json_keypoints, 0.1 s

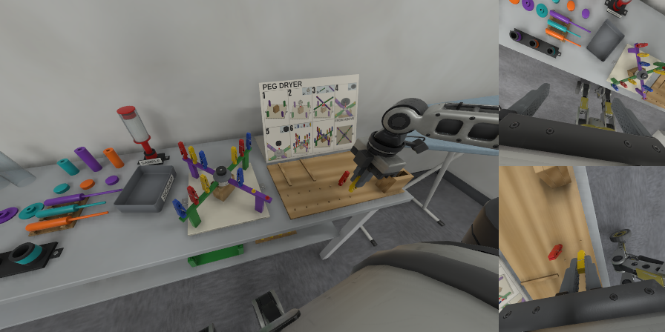R 274 -456 97, 0 0 -100, -98 22 0, 11. L 437 230 425, 0 0 -100, 0 -100 0, 110. Base. Head -24 45. Camera 114 -33 475, 65 -29 -71, -41 -91 0
{"right": {"points": [273.3, -455.9, 216.6, 289.0, -459.7, 96.7, 258.4, -452.8, 96.5]}, "left": {"points": [436.9, 229.5, 544.8, 436.9, 164.6, 424.8, 436.9, 294.6, 424.8]}, "base": [0.0, 0.0, 0.000], "head": [-0.419, 0.784]}

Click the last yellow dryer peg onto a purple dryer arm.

{"right": {"points": [287.4, -414.9, 234.4, 297.0, -418.3, 114.4, 277.7, -411.9, 114.4]}, "left": {"points": [437.2, 229.6, 544.6, 437.2, 164.6, 424.6, 437.2, 294.6, 424.6]}, "base": [0.1, 0.0, 0.000]}
